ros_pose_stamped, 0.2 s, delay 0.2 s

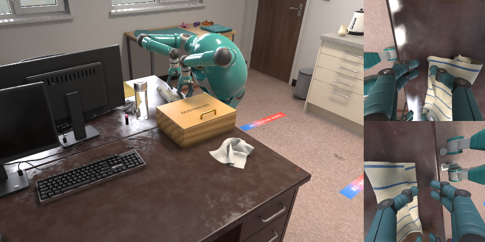R 339 -9 37, -1 0 -100, -99 14 0, 23, tips 0 -20 145, 12 20 147, -12 20 147. L 367 158 38, 0 0 -100, 100 -9 0, 22, tips 0 20 145, 12 -19 146, -12 -19 146. Base. Camera 1302 1485 810, -49 -71 -51, -83 56 1
right_pose: {position: {x: 0.3391, y: -0.0092, z: 0.0370}, orientation: {x: 0.657, y: -0.754, z: -0.001, w: 0.003}}
right_gripper: {position: 0.0232}
right_thumb: {thumb_x: 0.0000, thumb_y: -0.0204, thumb_z: 0.1453}
right_index: {index_x: 0.0115, index_y: 0.0201, index_z: 0.1467}
right_middle: {middle_x: -0.0115, middle_y: 0.0197, middle_z: 0.1467}
left_pose: {position: {x: 0.3674, y: 0.1581, z: 0.0380}, orientation: {x: -0.738, y: -0.674, z: 0.000, w: 0.000}}
left_gripper: {position: 0.0216}
left_thumb: {thumb_x: 0.0000, thumb_y: 0.0199, thumb_z: 0.1453}
left_index: {index_x: 0.0115, index_y: -0.0188, index_z: 0.1463}
left_middle: {middle_x: -0.0115, middle_y: -0.0188, middle_z: 0.1461}
base: {forward: 0.0000, left: 0.0000, turn_left: 0.000}

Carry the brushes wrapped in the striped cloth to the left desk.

right_pose: {position: {x: 0.3393, y: -0.0107, z: 0.0409}, orientation: {x: 0.656, y: -0.754, z: -0.001, w: 0.003}}
right_gripper: {position: 0.0241}
right_thumb: {thumb_x: 0.0000, thumb_y: -0.0206, thumb_z: 0.1450}
right_index: {index_x: 0.0115, index_y: 0.0202, index_z: 0.1466}
right_middle: {middle_x: -0.0115, middle_y: 0.0198, middle_z: 0.1467}
left_pose: {position: {x: 0.3680, y: 0.1584, z: 0.0405}, orientation: {x: -0.738, y: -0.675, z: 0.000, w: 0.000}}
left_gripper: {position: 0.0221}
left_thumb: {thumb_x: 0.0000, thumb_y: 0.0198, thumb_z: 0.1453}
left_index: {index_x: 0.0115, index_y: -0.0192, index_z: 0.1464}
left_middle: {middle_x: -0.0115, middle_y: -0.0190, middle_z: 0.1462}
